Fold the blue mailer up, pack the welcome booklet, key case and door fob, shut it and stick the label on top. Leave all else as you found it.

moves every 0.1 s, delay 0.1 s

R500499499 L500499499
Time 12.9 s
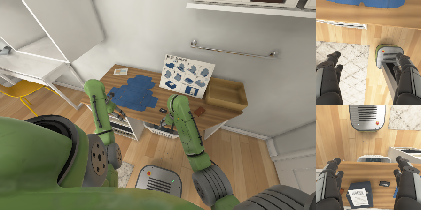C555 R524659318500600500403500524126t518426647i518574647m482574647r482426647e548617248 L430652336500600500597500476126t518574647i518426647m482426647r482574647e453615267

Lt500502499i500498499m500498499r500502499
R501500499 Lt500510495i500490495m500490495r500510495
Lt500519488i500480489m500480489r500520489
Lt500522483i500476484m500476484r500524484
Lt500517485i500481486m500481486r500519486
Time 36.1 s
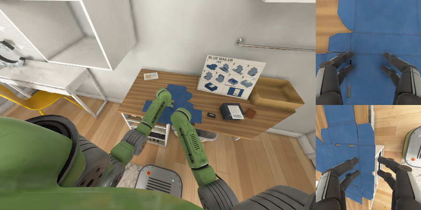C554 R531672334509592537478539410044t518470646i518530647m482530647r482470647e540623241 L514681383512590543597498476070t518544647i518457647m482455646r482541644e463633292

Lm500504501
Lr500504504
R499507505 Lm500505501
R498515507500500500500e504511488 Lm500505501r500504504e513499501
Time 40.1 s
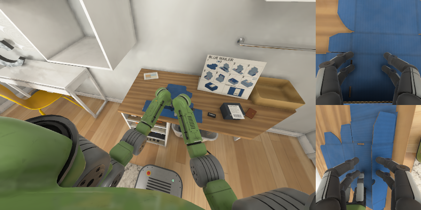C554 R536671359511590542478543413034t518473646i518523646m482524646r482473647e537624261 L514680383513590542597497476070t518544647i518457647m482457646r482543646e463631292

R492512478t500505500i500498500m500497500r500505500
R494510482499500501500t500501500m500499500r500502500
R496507490497500501500t500504499i500492498m500492498r500508498
R497505496495500501500
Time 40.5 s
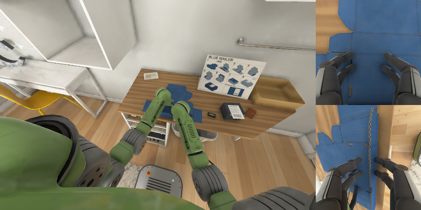C554 R534674350511591541477542412028t518477646i518521646m482521646r482478646e537625253 L514679383513590542597498476070t518544647i518457647m482457647r482543646e463631292

R497504499494500501500t500506498i500490497m500490497r500509497
R498504499494500501500t500506499i500491498m500492498r500508498 Lr500510503
R498504499495500502500t500499501i500506502m500505502r500496502 Lm500508500
R499503500496500501500i500511503m500508503r500493503
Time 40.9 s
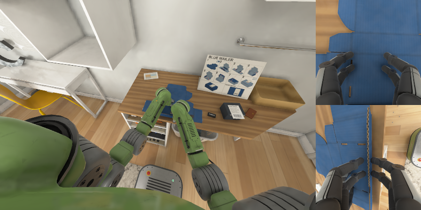C554 R533674348509593535477536410014t518483645i518513644m482513644r482486644e537624254 L514679383513590542597497476070t518544647i518457647m482457647r482543646e463631292

R500504502497500500500i500510503
Ri500503501 Lr500511502
hold
Rt500504500i500494499m500495500r500505500
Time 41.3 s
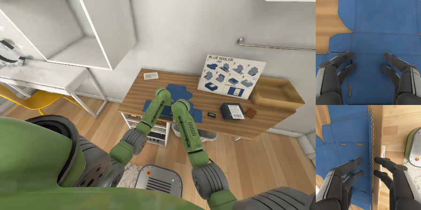C554 R533674347509594533477534409026t518480646i518522647m482521647r482479647e537623255 L514679383513590542597497476070t518544647i518457647m482457647r482543647e463631292

Ri500494500
Rt500504500i500494500m500495500r500505500
Rt500504500i500495500m500495500r500505500
R499503504t500504501i500494500m500499500r500505500
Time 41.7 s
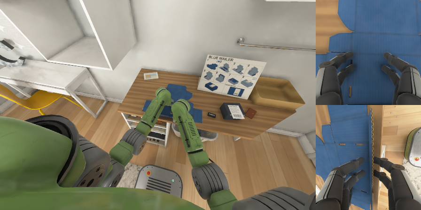C554 R533674347509594533477534409015t518485646i518516647m482516647r482485647e537623255 L514679383513590542597497476070t518544647i518457647m482457647r482543647e463631292

Rt500504501i500500499m500501500r500505500
Rt500505500r500505500
Rt500506500r500505500
Rt500506500r500505500 Lm500508499
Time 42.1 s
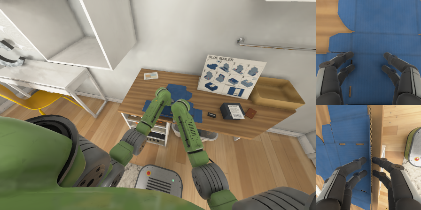C554 R533674347509594533477534409009t518491647i518516646m482517647r482491647e537623255 L514679383513590542597497476070t518544647i518457647m482457647r482543647e463631292

Rt500505500r500505500
Rt500505498i500492498m500490497r500508497
Rt500502500i500499501m500497500r500502500
Rt500501500i500500501m500499500r500501500
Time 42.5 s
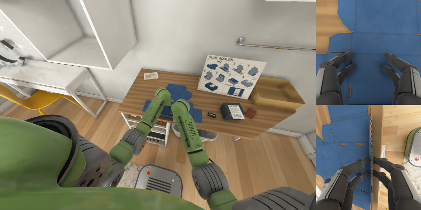C554 R533674347509594533477534409001t518496646i518513646m482513646r482497646e537623255 L514680383513590542597497476070t518544647i518457647m482457646r482543647e463631292

Rt500508496i500490495m500489495r500512494
Rt500516491i500477488m500476488r500523486
Rt500520487i500471483m500470482r500529480
Rt500519488i500473485m500471484r500527482 Lm500508500r500511501
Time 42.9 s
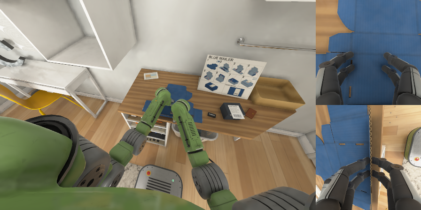C554 R533674347509594533477534409000t518499645i518512645m482512645r482499645e537623255 L514680383513590542597497476070t518544647i518457647m482457646r482543646e463631292

Rt500518489
hold
R500503505 L498524498r500511502
R500505506
R500506507
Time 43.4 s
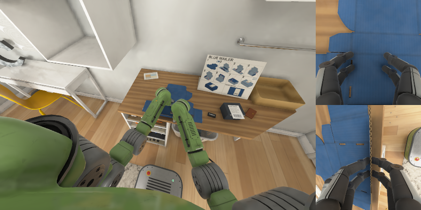C554 R533674348509594533477534409000t518499645i518512645m482512645r482499645e537623255 L514680383513590542597497476070t518544647i518457647m482457646r482543646e463631292

Lm500507501
hold
hold
L498502502
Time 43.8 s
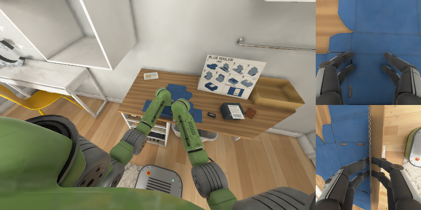C554 R533674348509594533477534409000t518499645i518512645m482512645r482499645e537623256 L514680383513590542597498476070t518544647i518457647m482457647r482543646e463631292

L497483505499503503500t500497500i500503500m500504500r500502502
L492476505502513501500t500492500i500508500m500500499r500491500
L483481500503524500500t500488500i500512500m500496500r500493499
L477489495503530499500t500488500i500512500m500496500r500492499
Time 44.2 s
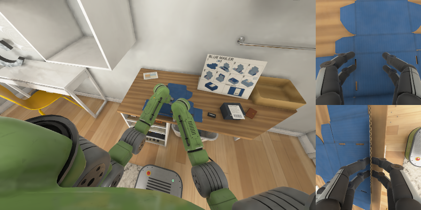C554 R532674348508594533477534409000t518499645i518512645m482512645r482499645e536623254 L510671382519590540591500458056t518536647i518464647m482460647r482542648e459630289

L477492495503531499500t500495500i500505500r500491499
L478495497503531499500t500496500i500504500r500488500
L479496498503531498500m500502500r500499500
L480496497503531498500t500493498i500509498m500510499r500496499
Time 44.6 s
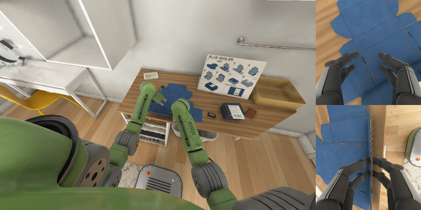C554 R533674348509594533477534409000t518499645i518512645m482512645r482499645e536623254 L503667381538587532562501422042t518529647i518471647m482458647r482533647e453631289

L480496497502531499500t500499500i500501500m500502500r500497500
L480495497502532499500t500501500m500505500r500495500
L480494498502532498500i500497501m500505500r500496500
L480495497502531498500m500505500
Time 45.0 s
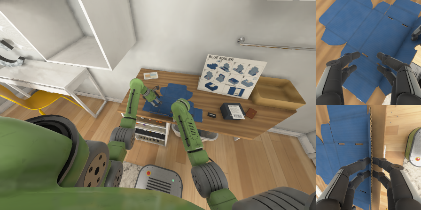C554 R533674348509594533477534409000t518499645i518512645m482512645r482499645e536623254 L495664378551585514520505402039t518528647i518472647m482464647r482530647e448627296

L479496494503530499500m500505500
L476499482502525499500m500505500
L473503470501519499500t500498500i500503500m500502500r500497500
L474509461500511500500t500499500i500499500m500503500r500499500
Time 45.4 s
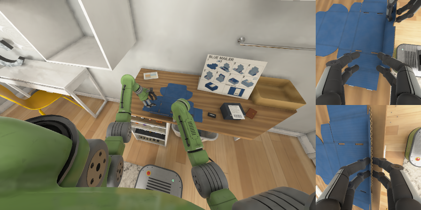C554 R533674347509594533477534409000t518499645i518512645m482512645r482499645e536623254 L485663370555583498482509402039t518528647i518473647m482470647r482528647e444625297

L477514461t500501500i500499500
L485523475t500501500i500499500r500501500
L494530492
L499531504
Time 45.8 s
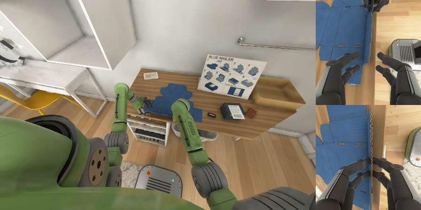C554 R533674348509594533477534409000t518499645i518512645m482512645r482499645e536623255 L479671359555583496479509403040t518528647i518472647m482472647r482528647e443630287

L501525510
L504514517
L507505522
L509500523
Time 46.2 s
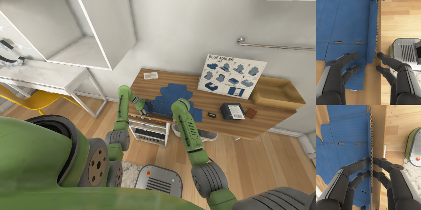C554 R533674348509594533477534409000t518499645i518512645m482512645r482499645e536623254 L481677365555583495479508403040t518528647i518472647m482472647r482528647e443630293

L512499522
L515499519
L517499515
L519499510
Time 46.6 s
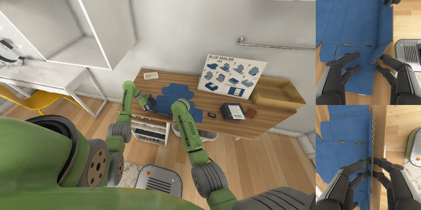C554 R533674348509594533476534409000t519500644i518512645m482511645r482498645e536623254 L488676373555583495479508403041t518529647i518472647m482472647r482528647e445627301

L519500505t500498500
L517501499
L515502495
L514502492
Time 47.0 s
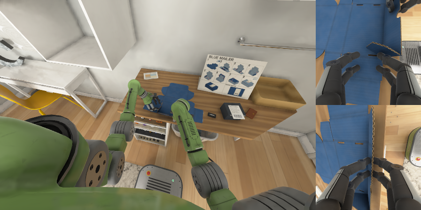C554 R533674348509594533476534409000t519500644i518512645m482511645r482499645e536623254 L496676373555584495479508403039t518527647i518472647m482472647r482528647e448627301

L512502492
L507502495
Lt501501500
hold
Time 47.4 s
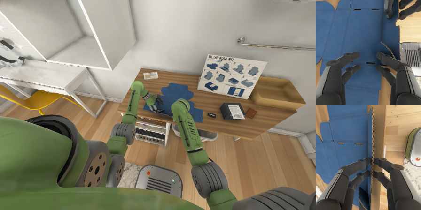C554 R533674348509594533477534409000t519500644i518512645m482511645r482499645e536623254 L499676371555584496479509403038t519527647i518472647m482472647r482528647e449628299

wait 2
Lt500502500
Rt500516490i500473486m500472484r500528481 L498503502
L498504503
hold
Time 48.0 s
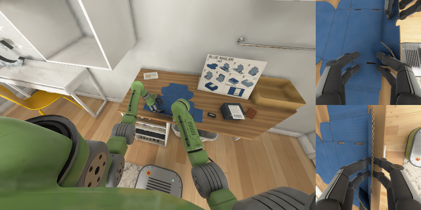C554 R533674348509594533477534409000t519500644i518512645m482511645r482499645e536623254 L499676371555583496479509403039t519528646i518472647m482472647r482528647e449628299

L498503501t499501500
hold
hold
Lt500502500
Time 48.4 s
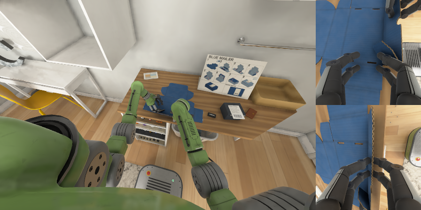C554 R533674348509594533477534409000t519500644i518512645m482511645r482499645e536623254 L499676371555583496479508403040t518528646i518472647m482472647r482528647e449628299

L497502502
L483499513500501500500
L467497525499502500500t500504501i500497500m500497500r500503500
L466495528496496499500t500509501i500491500m500492500r500509500
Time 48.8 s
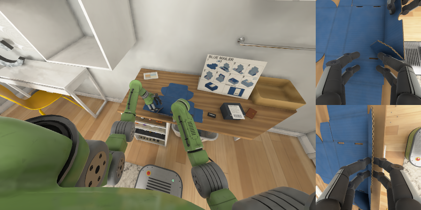C554 R533674348509594533477534409000t519500644i518512645m482511645r482499645e536623254 L492675377555583494478508403042t518530646i518472647m482471647r482528647e447625305

L473496523492487498500t500512500i500486500m500487500r500514500
L484497513489479497500t500510500i500488500m500488500r500512500
L494497505486475497500
L498497502485473497500
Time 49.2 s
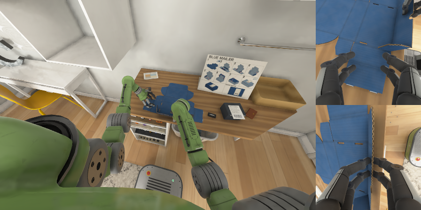C554 R533674347509594533477534409000t519500644i518512645m482511645r482499645e537623254 L485673382560580497506492400068t518542647i518458647m482458647r482542647e443622309

L499498502485472496500
L499498502484473495500
L498498502483474494500
L498498502483474493500
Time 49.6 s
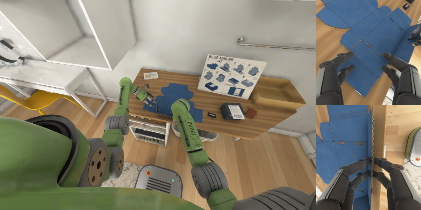C554 R533674348509594533477534409000t519500644i518512645m482512645r482499645e536623254 L485671383565576504543468416069t518543647i518458647m482457647r482542647e442621306

L498498501483475493500
L498497501482475493500
L499498502482475493500
L499498502481476492500e510502486
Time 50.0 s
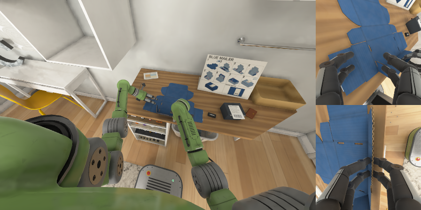C554 R533674348509594533477534409000t519500644i518512645m482512645r482499645e536623254 L485669383570570511565443449069t518543647i518458647m482457647r482542647e441621302

L498498502481477491500
L498498502480477490500
L499498504480478490500
Rt500515491m500471483 L502503512482480491500
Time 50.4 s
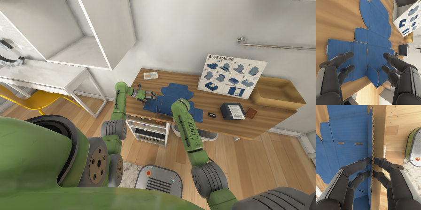C554 R533674348509594533477534409000t519500644i518512645m482512645r482499645e536623254 L485666384575564517566425493069t518543647i518458647m482457647r482542647e440621300

R499502500 L507507524485482492500
R498493494 L512512537490489495500
R498482486499499500500 L514516544496496499500
R497475482e510498476 L510512531500499501500e516491518
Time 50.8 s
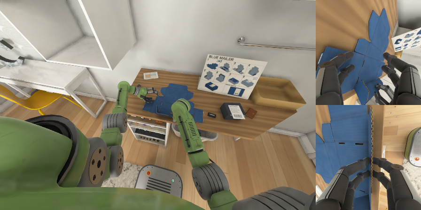C554 R533670344509594533477534409000t519499645i518512645m482512645r482499645e537622251 L490670398577561520558420516069t518543647i518458647m482457647r482542647e440616313

R497474482499499500500 Le515500501
R497473481499498500500 L499503501
R497472480
R497474481499499500500
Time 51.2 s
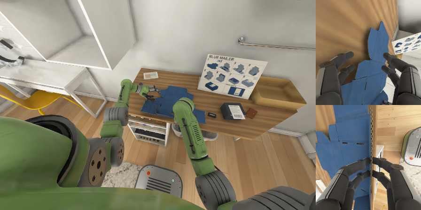C554 R532658336508594533479534408000t519499645i518512645m482512645r482499645e538619245 L491670401577561521559421516069t518543647i518458647m482457647r482542647e441616315

R497476484499499500500 L500503503
R497485491 L511505504
R498495498 L523506503
R498500501 L528506502
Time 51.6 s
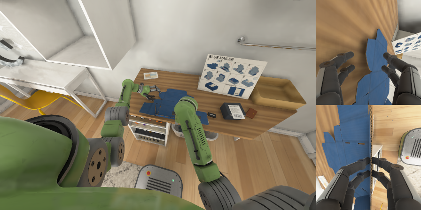C554 R532651331507594533480534408000t519499645i518512645m482512645r482499645e539617242 L497671401576561521559421516069t518543647i518458647m482457647r482542647e443616315

L529505502
L529504502
R498503501 L529503503
R498514501 L529502503
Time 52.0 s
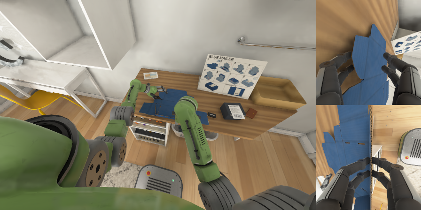C554 R532651331508594533480534408000t519499645i518512645m482512645r482499645e539617242 L510672402576561521559421516069t518543647i518458647m482457647r482542647e449616316

R498527501 L527503503
R498534501 L518502503
R497534502
R497532502
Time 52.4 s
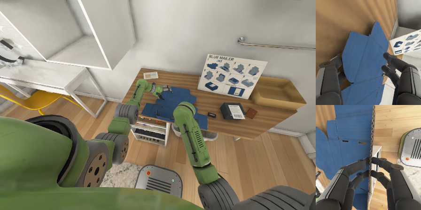C554 R532664330508594532479533408000t519500644i518513645m482510645r482498646e539622240 L518672403576561520559421515069t518543647i518457647m482456646r482542647e452615318

R497530502
R497524501r500530479 Lm500501500
R498517501
R498510501
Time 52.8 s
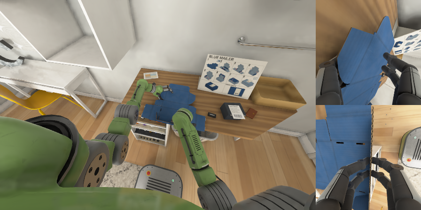C554 R532674331508594533479533408000t519500645i518512645m482511645r482498645e540625239 L518673402576561521559421515070t518543647i518457647m482457646r482542647e453615318

hold
hold
hold
R500502503 L500501502 B498501500
R502502505 L503501505 B496502501
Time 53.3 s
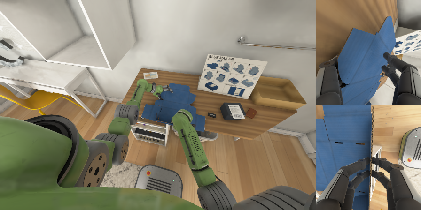C554 R532674331507594533479534408000t519500645i518512645m482511645r482498645e539625238 L518672403576561521559421516070t518543647i518457647m482457646r482542647e453615318

R503501506 L505502507m500502501 B493503501
R505501508 L506502508 B491505501
R506502510 L507501509 B489506501
R507501510 L508501510m500501500 B488506501
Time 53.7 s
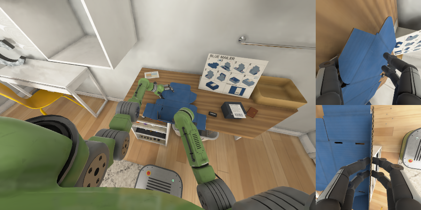C554 R535674334508594533479533408000t519500645i518513645m482511645r482498645e539626241 L521672406577561521559421516070t518543647i518457647m482458647r482542647e454612322

R507501510 L509502510 B488505501
R506502509500500500500 L508502510500500500500 B489505501
R505501508 L506503509 B491504501
R503501506 L504503507 B493503500
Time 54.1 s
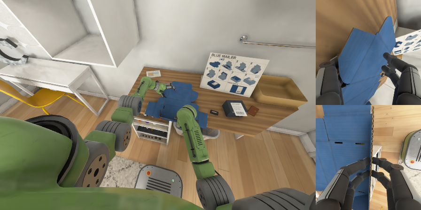C554 R539674338508594533479534408000t519500645i518513645m482511645r482498645e539626244 L525672410577561521559420515070t518543647i518457647m482457647r482542647e457608328

R501502504 L502502504m500500499
hold
hold
hold
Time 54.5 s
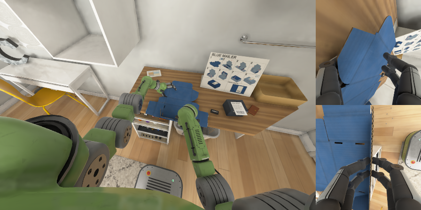C554 R540675339508594533479534408000t519500645i518512645m482511645r482498645e539626244 L526672410577561521559421515070t518543647i518457647m482457646r482542647e457608329

R498501501
Rt499515492r501530479
hold
hold
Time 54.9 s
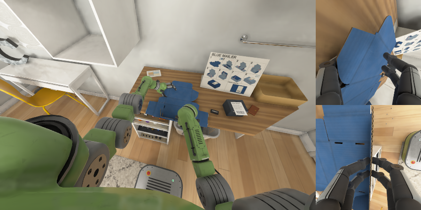C554 R540674339508594533479534408000t518500645i518512645m482511645r482498645e539626244 L526672410577561521559421515070t518543647i518457647m482457646r482542647e457608329

R498500498500499500500 L499501501500500500500m500501501
R498500497
R498501497500498500500
R498501498t500511494i501479491m501478489r500524485
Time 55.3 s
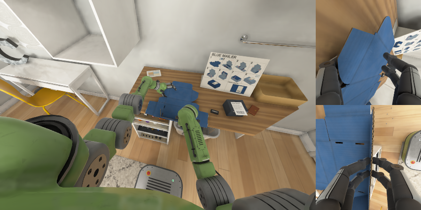C554 R539674338507594534480535408000t518500645i518513645m482511645r482498645e539626243 L526672410577561521559421515070t518543647i518457647m482457647r482542647e457608328

Rt500504498i500492497m500492497r500509496
Rt500499500i500500499m500501500r500499500
Rt500498500i500501500 Lm500501500
Rt500498500m500501500r500499500
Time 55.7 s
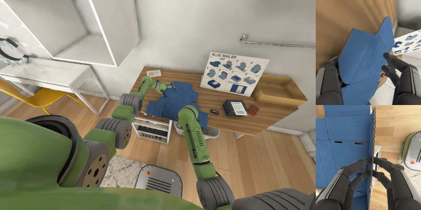C554 R539674337507594534481534408001t518498645i518515646m482513646r482496646e539626242 L526672410577561521559421515070t518543647i518457647m482457647r482542647e457608328

Rt500498500i500501500m500501500r500498500
Rt500493501i500505500m500505500r500493500
Rt500486501i500512500m500511500r500484500
Rt500487501i500510501r500487501
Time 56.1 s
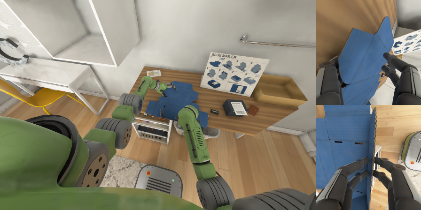C554 R539674337507594534481534408014t518490646i518520646m482518646r482489646e539626242 L526672410577561521559421515070t518543647i518457647m482457647r482542647e457608328

Ri500506501m500505501
R498499499t500496500i500500501m500500501 Lm500500499
R498490496i500497500m500497500
R497480493i500496500m500496500
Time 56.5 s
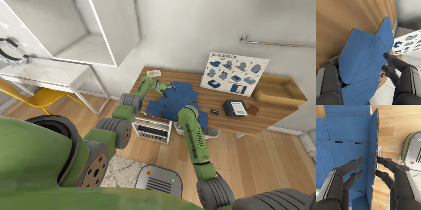C554 R539672336507594534481534408027t518482646i518525647m482522647r482481647e539625242 L526672410577561521559421515070t518543647i518457647m482458646r482542647e457608328

R496474492i500495500e504497489
R495475493499502500500t500496500i500500499m500502500r500496500e503498491
R496483500500511504500t500490500i500507500m500509500r500490500e503498496
R497490508502521508500t500485500i500513500m500514500r500485500e503502501
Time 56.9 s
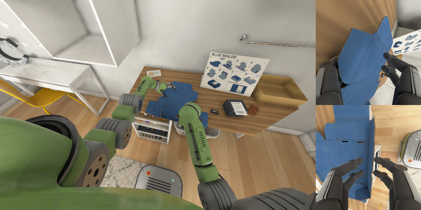C554 R538661334507594534474535410031t518477646i518524646m482523647r482478647e539623241 L526672410577561521559421515070t518543647i518457647m482457646r482542647e457608328

R499496514503527510500t500483500i500517500m500517500r500483500e503503504 Lm500500501
R499498516503529511500t500485500i500515500m500516500r500484500e503501505
R499500516503530511500t500491500
R498501516503529511500
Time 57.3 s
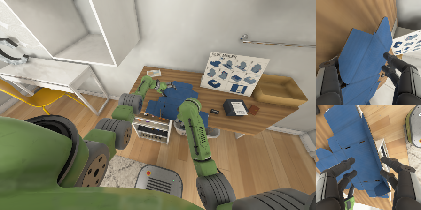C554 R539659340507593536434531432067t518458646i518541647m482541647r482459647e539623246 L526672410577561521559421515070t518543647i518457647m482457647r482542647e457608328

R498500516504529511500
R499499516504530511500
R499500516504530511500
R498500516504529511500
